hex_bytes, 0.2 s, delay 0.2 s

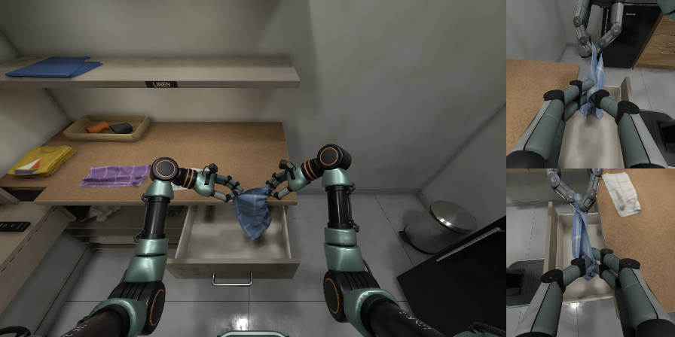R 56 513 403, -69 72 11, 7 -8 99, 0, tips 0 -5 146, 12 4 146, -12 3 147. L -54 512 397, 85 52 10, 9 5 -99, 0, tips 0 3 145, 12 -3 147, -12 -5 147. Base. Head 0 45. Camera 1490, 0 71 70, 100 0 0

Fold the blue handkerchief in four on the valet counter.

84A8407B48148487F7FFF8008008008008008008008008008AD7CB7BE7FF8107FCFFF800800800800800800800800800800800800800800
